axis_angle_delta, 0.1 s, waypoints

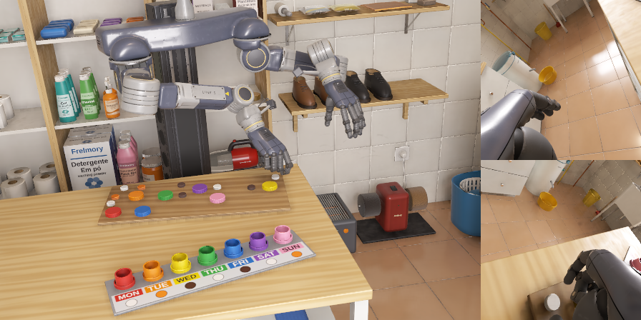R 457 56 24, 0 0 -100, 97 26 0, 26, tips 16 18 106, 17 76 107, 6 44 74, -10 40 66, -21 39 60. L 463 280 112, 0 0 -100, -100 1 0, 96, tips 15 12 123, 21 -106 124, 4 -106 125, -13 -107 122, -28 -104 102. Base. Camera 1666 -649 691, -82 41 -40, 47 88 -7

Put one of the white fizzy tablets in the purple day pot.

right position: -0.1 0.1 -0.3; rotation: 0.03 -0.15 -0.99 0.3; gripper: 2.6; thumb: 0.0 0.0 0.1; index: 0.0 0.0 0.0; middle: 0.0 0.0 -0.1; ring: 0.0 0.0 0.0; little: 0.0 0.0 0.0
left position: 0.0 -0.1 0.1; rotation: 0.48 -0.86 0.15 0.2
base: 0.0 0.0 0.0
